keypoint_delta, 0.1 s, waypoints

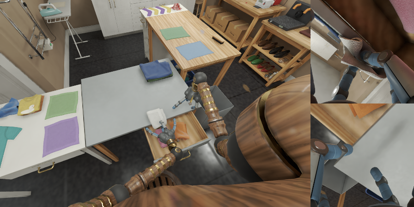R 282 866 581, 0 100 0, -34 0 94, 59, tips 0 -39 178, 146 0 157, 0 40 179, -144 0 160. L 46 959 439, -32 34 88, 12 94 -32, 5, tips 0 8 179, 119 0 175, 0 -17 180, -119 0 176. Base. Head -20 56. Camera 1767, 0 83 56, 100 0 0

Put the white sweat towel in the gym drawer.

R500500500499500504501500495t500500500m500500500r497500497 L506497494501502499502512496t500468475i497500502m500547462r502500501 B500500500 E501500
